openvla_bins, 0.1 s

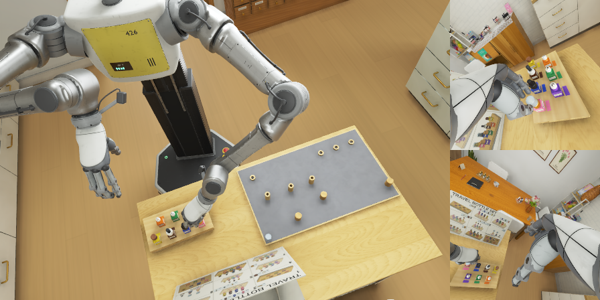R -279 55 833, 13 50 86, 5 86 -51, 104, tips 9 -10 133, 25 112 135, 7 113 135, -11 113 131. L -101 251 1193, 13 50 86, 80 -56 21, 24, tips 15 -29 134, 26 -70 136, 7 -69 135, -11 -47 61. Base. Camera 1253, -13 -50 -86

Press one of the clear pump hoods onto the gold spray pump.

128 128 128 128 128 128 255 128 128 128 128 128 128 128 128 128 128 128 128 138 128 123 127 125 124 84 128 127 128 128 128 128 128 128 128 128 128 129 128 128 128
